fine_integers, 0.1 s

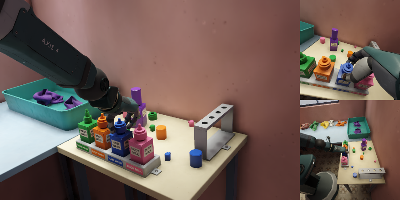R 509 154 914, 11 40 -91, 97 -23 1, 34, tips 15 21 125, 24 70 126, 7 70 124. Base. Camera 7 -395 1269, 71 61 -35, 63 -78 -7
50916,15350,91436,-22318,-17631,-4940,3360,1524,2130,12468,2441,6955,12557,662,7024,12443,0,0,0

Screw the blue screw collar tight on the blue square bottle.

50947,15570,91491,-20057,-23015,-1329,3865,1418,1994,12454,2450,7257,12568,662,7319,12447,9,2,-3
